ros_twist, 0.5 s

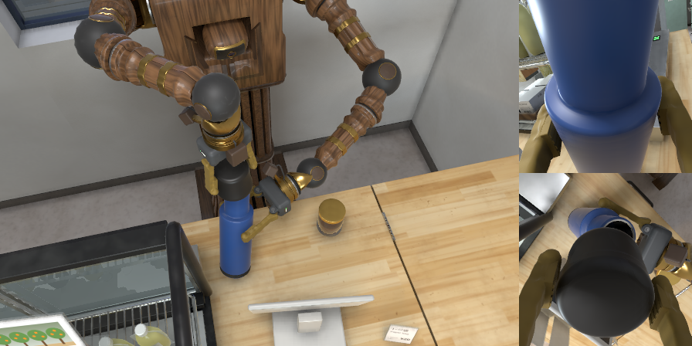R 565 -48 1252, 0 0 -100, -44 90 0, 76. L 575 -57 1074, 36 -93 -5, -93 -36 -3, 78. Camera 1010 -47 1929, -54 6 -84, 20 98 -5

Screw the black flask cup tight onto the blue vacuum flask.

right_twist: {linear: {x: 0.001, y: 0.000, z: 0.000}, angular: {x: 0.00, y: 0.00, z: 0.00}}
right_gripper: {position: 0.067}
left_twist: {linear: {x: 0.056, y: -0.031, z: 0.006}, angular: {x: 0.00, y: 0.00, z: 0.00}}
left_gripper: {position: 0.068}
